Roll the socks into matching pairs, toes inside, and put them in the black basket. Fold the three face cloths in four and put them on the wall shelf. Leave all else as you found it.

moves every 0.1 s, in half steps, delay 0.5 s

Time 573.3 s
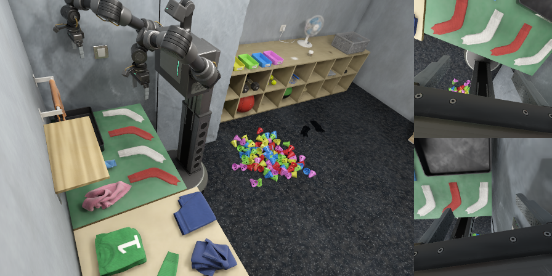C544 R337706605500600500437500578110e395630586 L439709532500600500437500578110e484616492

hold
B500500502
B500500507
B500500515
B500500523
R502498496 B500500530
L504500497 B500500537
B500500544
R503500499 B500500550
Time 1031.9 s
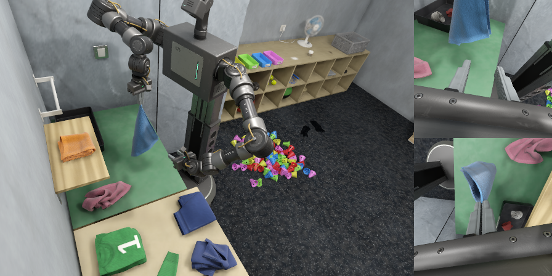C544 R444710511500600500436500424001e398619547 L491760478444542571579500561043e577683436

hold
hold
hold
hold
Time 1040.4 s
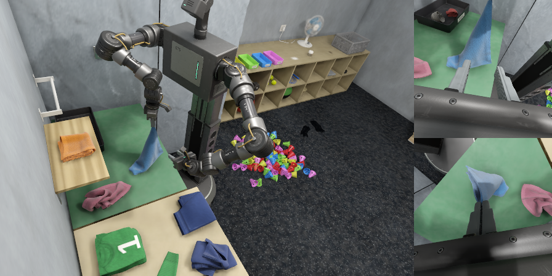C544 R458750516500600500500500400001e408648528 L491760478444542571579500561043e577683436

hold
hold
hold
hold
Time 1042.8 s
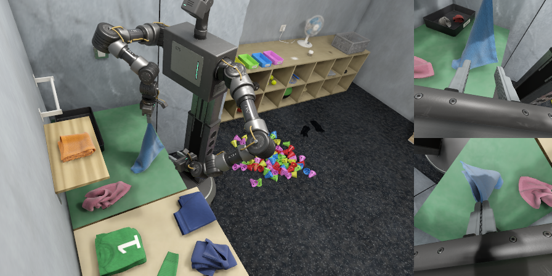C544 R453740514500600500492500400001e404641532 L491762479437536568574502568043e581687438

R478460490500514500500 L500510500505488509500
R480466491500516500500 L500508500505488509500
R484470492500516500500 L500506500505490509500
R487476494500514500500 L500508500504490506500
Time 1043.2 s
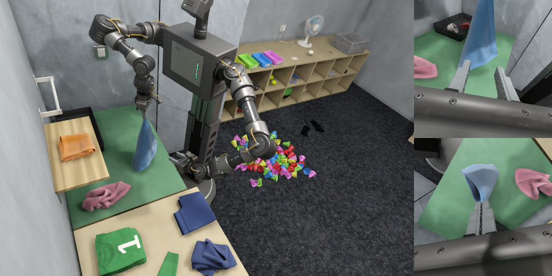C544 R448731511500600500483500401001e401635536 L491764478429529564567503574043e584692440

R491480496500514500500 L498508499504492506500
R491484496500516500500 L498506499504492506500
R492484494500518500500 L496506500504492506500
R491484496500520500500 L495506502504492506500
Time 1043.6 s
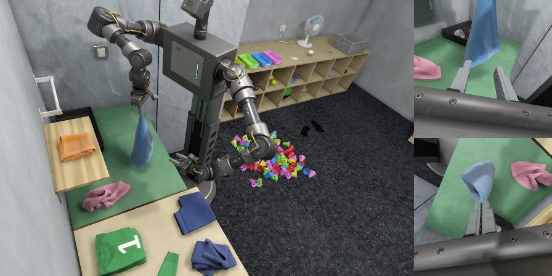C544 R444723508500600500473500404001e399628541 L491766478422523559561505579040e586696443

R493484497500520500500 L495506502504492506500
R493484497500522500500 L496508500504492506500
R494486495500524500500 L496508500504490506500
R494486495500526500500 L493506501504490506500
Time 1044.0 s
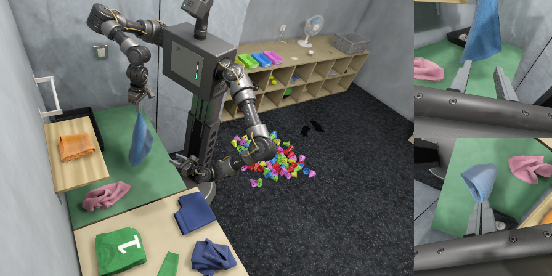C544 R442720507500600500463500407001e398626543 L491767478418518555556505583040e588700445

R495486497500526500500 L495506502504492506497
R495484497500526500500 L493506501504492506497
R493486497500526500500 L493506501504492506497
R493486497500528500500 L492506503504490506500
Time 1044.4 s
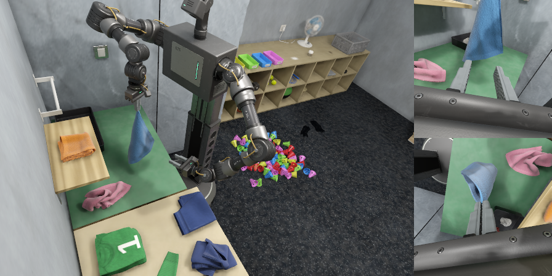C544 R441716506500600500450500414001e397625544 L490769478415513550551505586040e588704447

R493486497500528500500 L492508503504490506500
R495486496500528500500e505488504 L492506503504492506500
R495488496500528500500 L492506503504492506500
R495488496500530500500 L492506503504492506500
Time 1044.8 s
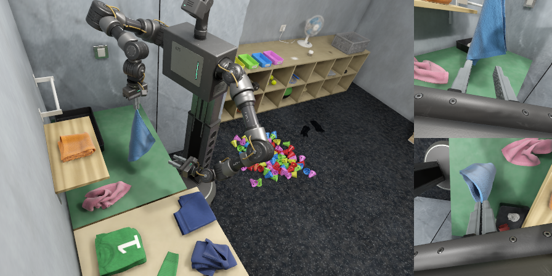C544 R439714506500600500435500424001e397624545 L488770478411508545546505589037e588708450

R495488497500530500500e505486504 L492506503504492506500
R495488497500528500500 L490506502505492504500
R495488497500528500500 L492506503505492504500
R495490496500528500500 L492506503504492506500
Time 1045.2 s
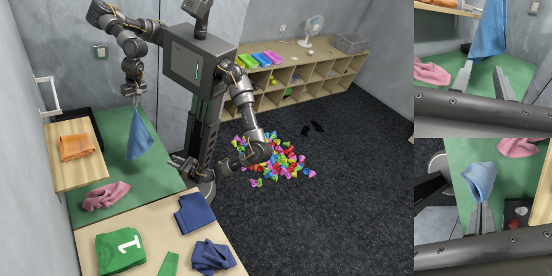C544 R438711505500600500422500438001e396623546 L487771479409503540540504591037e588713452

R495490496500528500500 L492506503502492505500
R497490496500528500500 L492506503502492505500
R496490498500528500500 L490504502503494504500
R496490498500526500500e509484504 L491504505505494504500
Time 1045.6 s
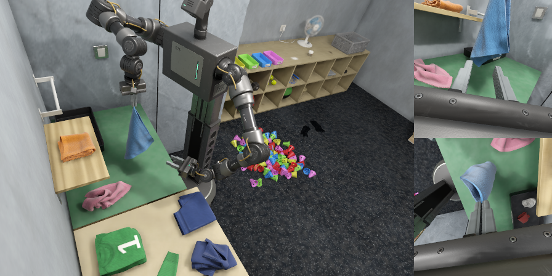C544 R437709504500600500411500455001e397620547 L485773479406498535535503594037e587717455

R496492498500524500500e515474507 L492504503503494504500
R496492498500522500500e513478506 L494506504502494505500
R498492499500522500500 L493504501502494505500
R498494499500522500500 L494504504503494504500
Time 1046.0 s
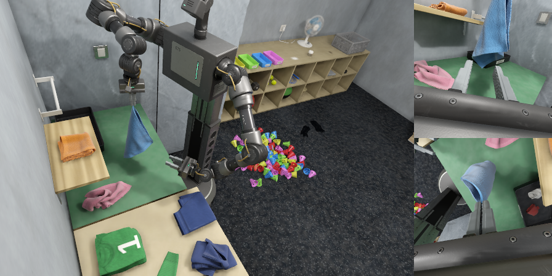C544 R436707503500600500404500473001e397620548 L483774479405494530530503595037e586722459

R496494498500520500500 L495504502503496504497
R497494496500518500500 L492502503501496503500
R499494497500516500500 L493502501501496503500
R498496499500514500500 L496502503501496503500
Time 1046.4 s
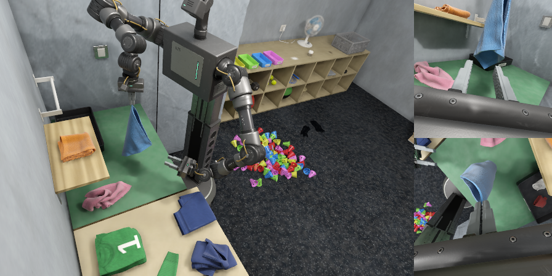C544 R436705503500600500401500489001e398616549 L482775480404490526526502596037e585725461

R498496499500512500500 L499504502
R498496499500512500500 L497502501502498501500
R500498500500508500500 L496500500502498501500
R500500500500506500500
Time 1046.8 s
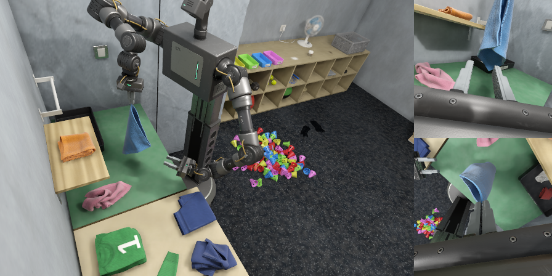C544 R435704502500600500400500502001e398616549 L481775480404488524524501597034e585728464

L499500502
R500498500500502500500 Le493500497
hold
hold
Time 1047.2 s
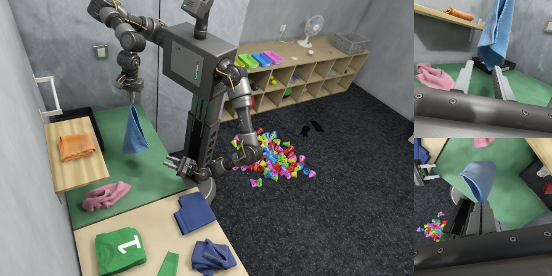C544 R435703502500600500401500511001e398616549 L480776481403487522522500598034e584730465

hold
hold
hold
L500500500
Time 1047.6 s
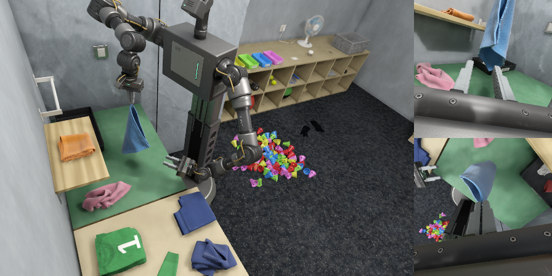C544 R435703502500600500401500514001e398616549 L480776481403486521521500598034e584730466

hold
hold
hold
hold
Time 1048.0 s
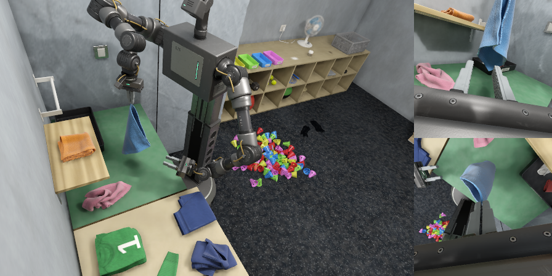C544 R435703502500600500401500514001e398616549 L480776481403486521521500598034e583730465

hold
hold
hold
hold
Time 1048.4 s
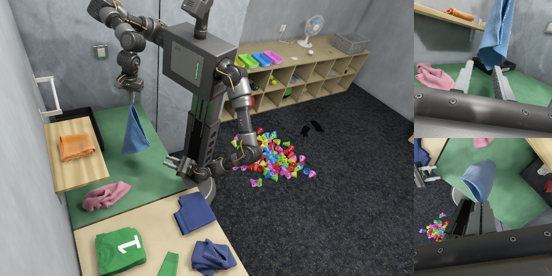C544 R435703502500600500401500514001e398616549 L480776481403486521521500598034e583730465

hold
hold
hold
hold
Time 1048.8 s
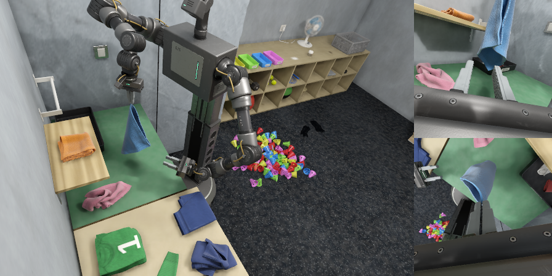C544 R435703502500600500401500514001e398616549 L480776481403486521521500598034e583730465

hold
hold
hold
hold
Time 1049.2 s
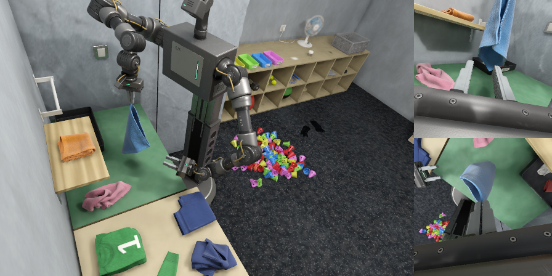C544 R435703502500600500401500514001e398616549 L480776481403486521521500598034e583730465

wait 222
L495494502
L491484505499500497500
L481472507499500493500
L475462511498500490497
L469450514497500488500
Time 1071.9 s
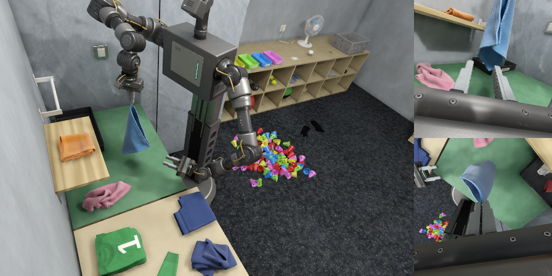C544 R435703502500600500401500514001e398616549 L480776481403486521521500598034e583730465

L466444517497500488500
L461436517496500485500
L458434518497500483500
L459432516497500483500
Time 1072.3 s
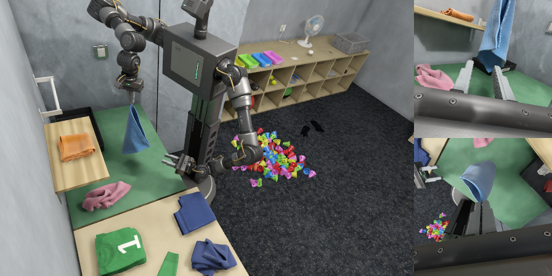C544 R435703502500600500401500514001e398616549 L477772482403489521521500598034e583728463

L459434516497500483500e479466468
L462440515496500485500e477468469
L465446513497500488500e475472473
L469452510497500488500
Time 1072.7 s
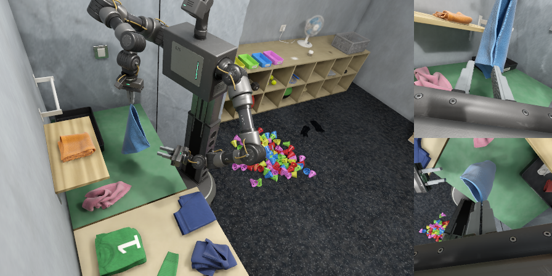C544 R435703502500600500401500514001e398616549 L470761485402499520520500598031e584721456

L474460508497500488497
L474462508497500488500
L475464506499500488500
L477464507498500490500
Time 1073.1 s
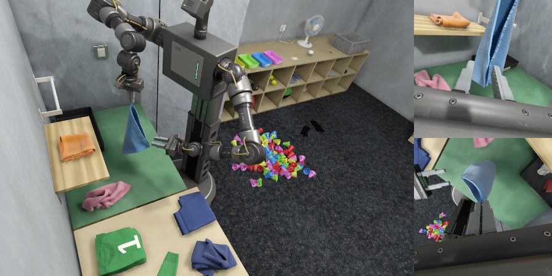C544 R435703502500600500401500514001e398616549 L462748488403510520520500598031e581714450

L480470506498500490500
L485478504497500492500
L490484502498500495500
L495492502
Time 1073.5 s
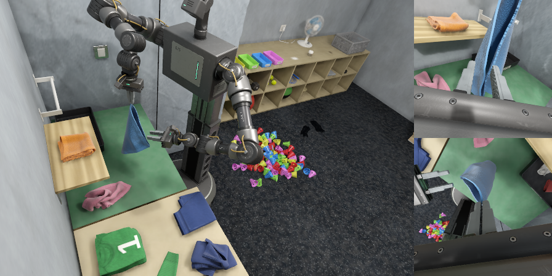C544 R435703502500600500401500514001e398616549 L456740490404519519520500598028e576709446

L497496501501500498500
hold
hold
hold
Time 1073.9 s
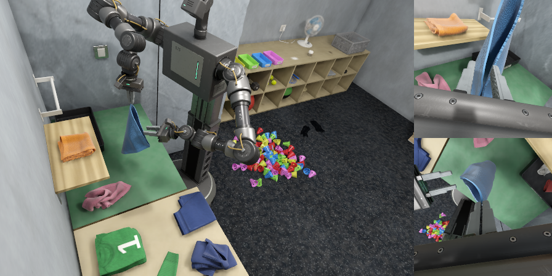C544 R435703502500600500401500514001e398616549 L453735490405525519520500598028e571705442

L492502503
L480506504
L469508505500498500500
L463510503500496500500
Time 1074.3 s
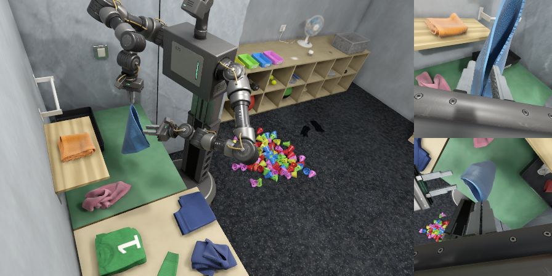C544 R435703502500600500401500514001e398616549 L452734490405526519520500598028e570704442

L464510505
L470510504500498500500
L474508503500496500500e470510504
L478508505
L480508504500496500500
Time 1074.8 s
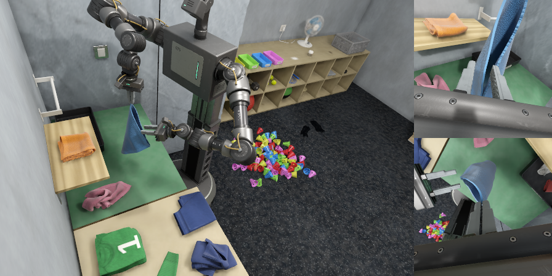C544 R435703502500600500401500514001e398616549 L449735491405526518519500598028e566706442

L486510502500496500500
L492512498500494500500
L498514499500494500500
L504518500500494500500
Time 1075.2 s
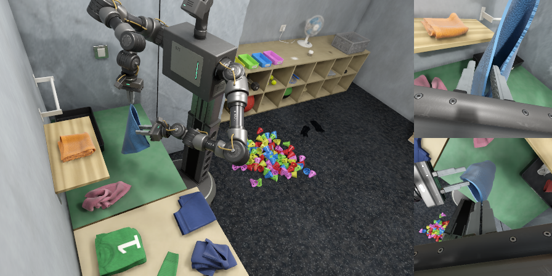C544 R435703502500600500401500514001e398616549 L442737492405526517517500599028e560709443

L509522500500494500500
L512526499500492500500
L512528497500490500500
L515530496500490500500
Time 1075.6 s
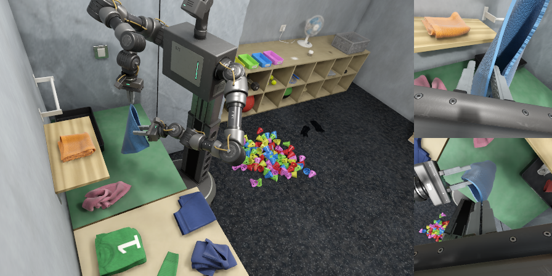C544 R435703502500600500401500514001e398616549 L439739492404526514514500599028e557711444

L515530496500490500500
L515528496500490500500
L515528496500490500500
L514526498500490500500
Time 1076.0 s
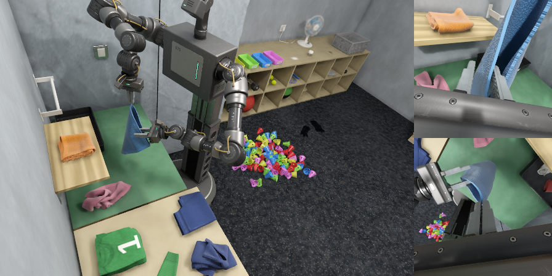C544 R435703502500600500401500514001e398616549 L441743492404526509510500600028e558716447

L514526498500490500500e509522519
L512526497500490500500e507522519
L513528495500488500500e508524521
L512528497500488500500
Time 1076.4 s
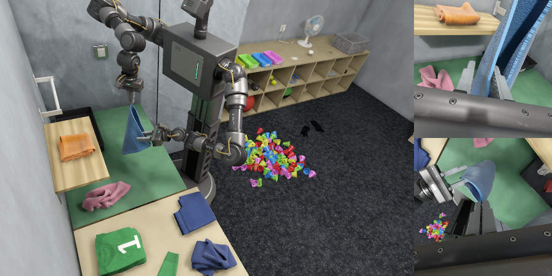C544 R435703502500600500401500514001e398616549 L443749491403526503503500600028e561721451

L514528498500488500500
L514526498500488500500
L515526496500488500500
L513524495498488499500
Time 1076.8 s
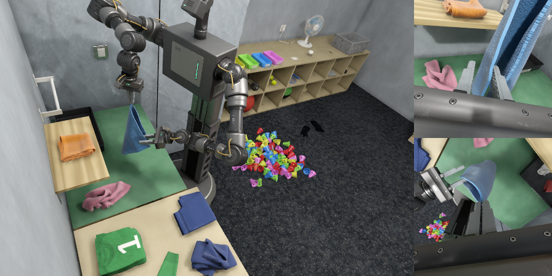C544 R435703502500600500401500514001e398616549 L446754490403526496496500600028e564726455

L512524497498490499500
L510520498500492500500
L508516497499492502500
L505510498
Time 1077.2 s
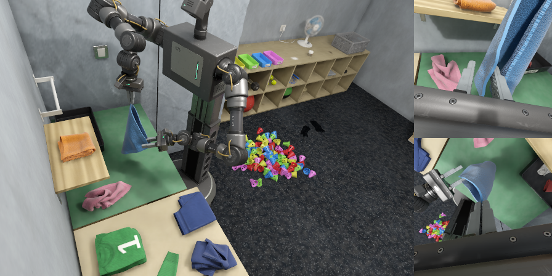C544 R435703502500600500401500514001e398616549 L449760490404526488488499599028e565731460

L503506499500496500500
L503504499
hold
hold
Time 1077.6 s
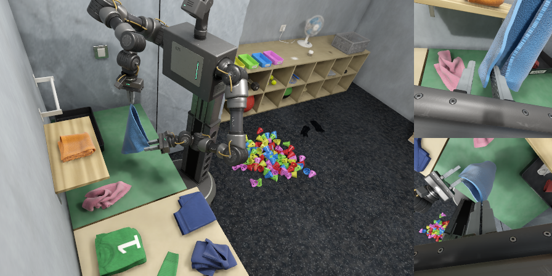C544 R435703502500600500401500514001e398616549 L451765489405526482481500598028e567735465

hold
L504500502500500500493
L505500504500500500485
L508498506
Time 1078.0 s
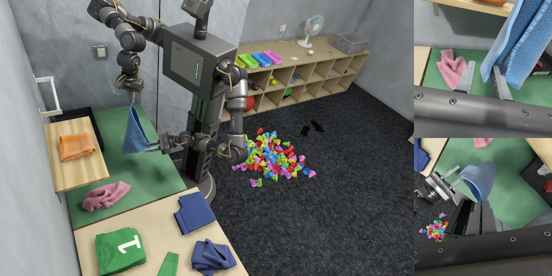C544 R435703502500600500401500514001e398616549 L452766488406526479478500598028e568736467

L506498505
L505498503
hold
hold
L500500500500500500493
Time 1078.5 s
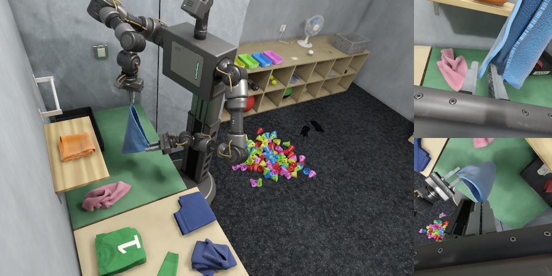C544 R435703502500600500401500514001e398616549 L453766489406526479478500598013e568737467

L500500500500500500493
hold
hold
hold
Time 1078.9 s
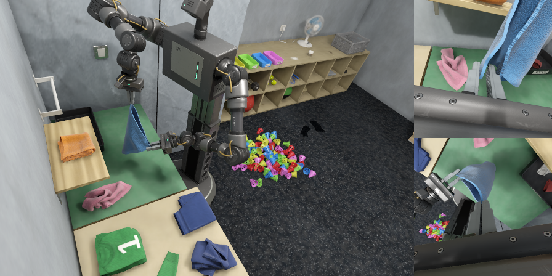C544 R435703502500600500401500514001e398616549 L454766489406526479478500598013e569737468

hold
hold
hold
hold
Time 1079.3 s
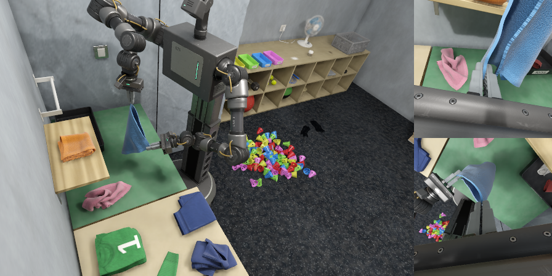C544 R435703502500600500401500514001e398616549 L454766489406526479478500598004e569737468

hold
hold
hold
hold
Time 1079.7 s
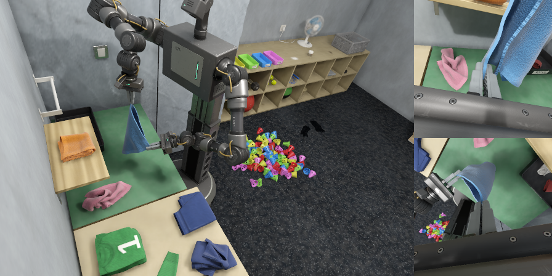C544 R435703502500600500401500514001e398616549 L454766489406526479478500598004e569737468

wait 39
R499500502
R498502504500498500500 L502500501499504497500
R497502505500496500500 L504500502501508494500
R497504505500492500500 L504498500500512491500
R497504507500490500500 L506498501501514489500
R496506509500488500500 L508498502501516489500
R495506511500488500500 L508498502500520487500
R494506513500486500500 L509498500499522484500e497442446
R493506515500484500500 L511496501500524482500
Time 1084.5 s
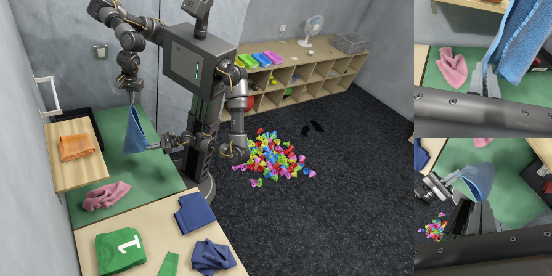C544 R435703503500600500401500512001e398616549 L454766489406528482481500598004e569735466

R493508515500484500500 L513496501501524483500
R493508515500484500500 L513496500500524482500
R495508515500484500500 L513496501500524482500
R496508514500486500500 L513494501500522482500
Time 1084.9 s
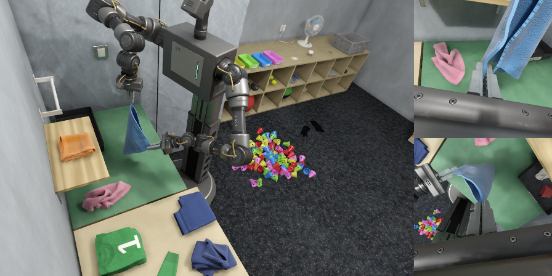C544 R434705504500600500400500503001e397617550 L456766490407536493493502600004e570728459

R495510515500486500500 L513494500501522483500
R494510513500486500500 L514496498499520484500
R494510513500486500500 L512496497497518483500
R496510514500486500500e495498506 L512494499494514484500
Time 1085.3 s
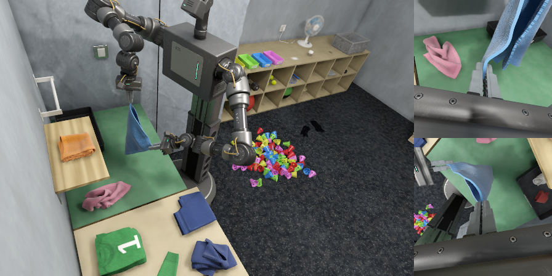C544 R432706507500600500400500492001e394617552 L458765490412547507509502600004e570716449

R495510515500486500500 L512492499494514484500
R494510517500486500500 L514492498492514483500
R496512518500486500500 L515490496492514483500
R497512516500486500500 L515490496492514483500
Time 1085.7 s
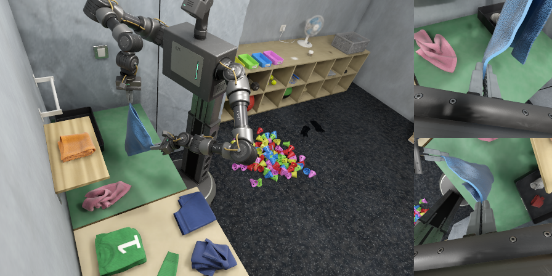C544 R431708510500600500402500482001e392618553 L461764489420557519523501597004e568706442

R497514516500486500500 L513490495492514483500
R497514516500486500500 L515490496492514483500
R498516519500486500500 L516490494492514483500
R498516519500486500500 L516488494492514483500e467452487
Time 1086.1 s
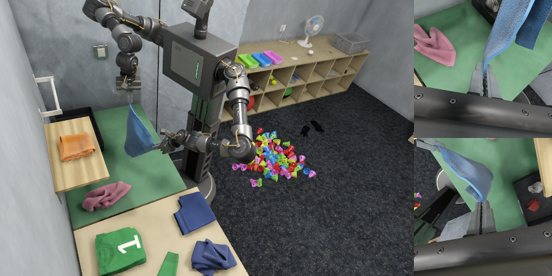C544 R430710513500600500404500473001e391618555 L464763489429566523533502595004e564697438

R498516519500486500500 L515486496492514483500
R496516518500486500500 L515486496492514483500
R497516516500486500500 L514488498494512484500
R499518517500486500500 L512488497494512484500
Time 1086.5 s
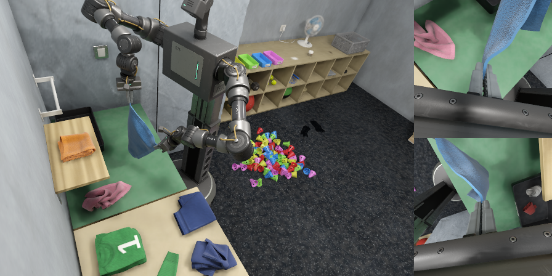C544 R430713516500600500407500464001e389620556 L467761488439575526542502591004e559689435

R500518515500486500500 L514486498492514483500
R501518516500486500500 L514484498491512482500
R501518516500488500500 L514484498488510483500
R501522516500486500500 L514484498486510482500
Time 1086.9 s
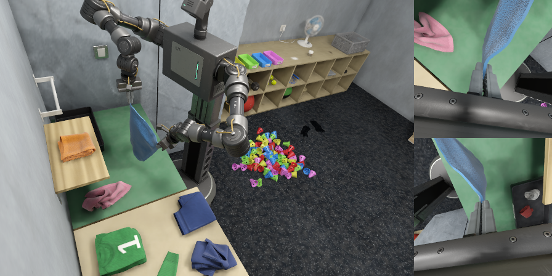C544 R429717519500600500411500455001e387622557 L470758487450582527550502586004e553681433

R501524516500486500500 L514480498485508480500
R501528516500486500500 L514478498484508477500
R503528517500486500500e499514493 L514476498482508478500
R503530517500484500500 L515476496482508478500
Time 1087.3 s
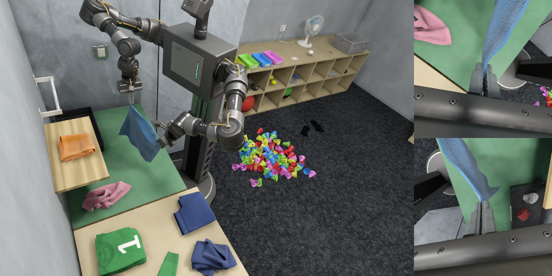C544 R429720523500600500416500446001e385624557 L473755486462589526557500582004e546673432

R504528515500486500500 L515474496482508478500
R504528515500486500500 L515474496483508479500e437444526
R505524513500488500500 L514476498484506482500
R505522513500490500500 L512480499488506483500
